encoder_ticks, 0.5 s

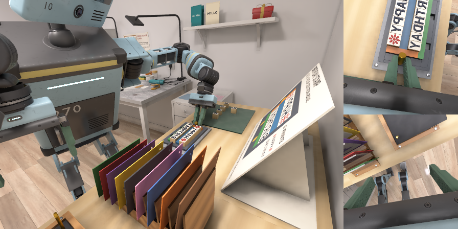R joints 134 43 -85 123 105 -96 82, 406 -158 161, -1 0 -100, 0 -100 0, 110. L joints 86 98 -70 124 115 -55 -64, 371 367 35, 14 -52 -84, -98 -22 -3, 13. Torso joints 341. Base. Camera 785 -124 366, -70 59 -41, 67 74 -7
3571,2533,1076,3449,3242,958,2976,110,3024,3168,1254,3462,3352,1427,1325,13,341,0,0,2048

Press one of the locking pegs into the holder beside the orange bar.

3571,2534,1075,3449,3242,958,2976,110,3030,3173,1265,3466,3357,1413,1330,0,341,0,0,2048
